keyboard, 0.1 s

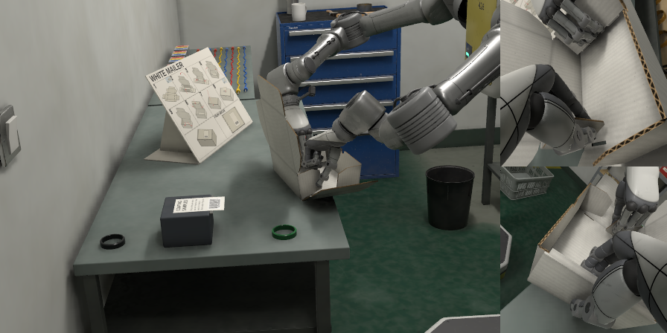R 108 671 1829, 0 100 0, 24 0 -97, 29, tips 16 32 133, 25 77 135, 7 78 135, -11 77 131. L 128 662 1625, -30 93 -22, 62 1 -79, 0, tips 17 -38 133, 18 -56 135, 7 -48 68, -11 -47 60. Base. Camera 1580, -2 35 94, 100 6 0

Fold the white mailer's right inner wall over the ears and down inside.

R> x15 L> r2 z8 thumb -1 4 0 index -1 -6 0 middle 0 0 2 ring 0 1 2
